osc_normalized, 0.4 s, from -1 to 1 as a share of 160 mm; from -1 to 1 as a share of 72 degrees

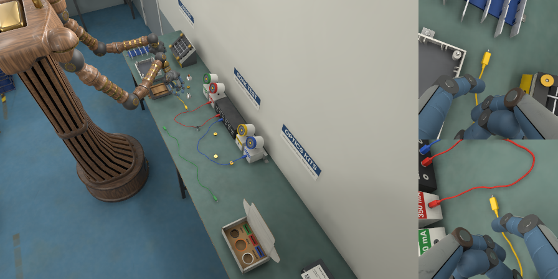R 678 -147 111, 22 -54 -81, -31 75 -59, 0, tips 0 19 149, 20 0 179, 0 -24 109, -20 0 179. L 695 362 111, 21 48 -85, 34 78 53, 0, tips 0 -19 150, 19 0 178, 0 25 108, -20 0 179. Base. Camera 208 -1699 1688, 24 54 -80, 90 -43 -2

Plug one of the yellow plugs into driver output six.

[-0.032, -0.056, -0.146, -0.004, -0.002, -0.211, 1.00, 0.000, 0.003, 0.012, 0.000, 0.000, 0.000, 0.000, 0.000, 0.000, 0.000, 0.000, 0.000, -0.020, 0.071, -0.146, -0.009, 0.002, 0.211, 1.00, 0.000, -0.006, -0.014, 0.000, 0.000, 0.000, 0.000, 0.000, 0.000, 0.000, 0.000, 0.000, 0.000, 0.000, 0.000]
